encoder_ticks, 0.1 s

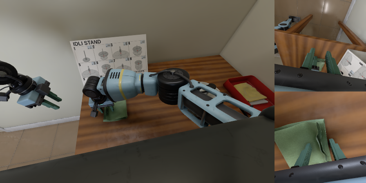R joints 92 -9 -97 63 75 -80 77, 461 98 13, 0 -4 -100, 4 100 -4, 50. L joints 129 58 -125 105 -72 61 125, 467 295 143, -1 -26 -97, 100 -4 0, 30. Torso joints 459. Base. Camera 153 -15 566, 58 -12 -80, -20 -98 0
3092,1950,942,2765,2901,1132,2921,50,3521,2713,628,3243,1230,2740,3470,30,459,0,0,2048

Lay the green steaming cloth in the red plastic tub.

3090,1952,938,2767,2899,1129,2922,45,3523,2713,629,3244,1230,2742,3472,30,458,0,0,2048
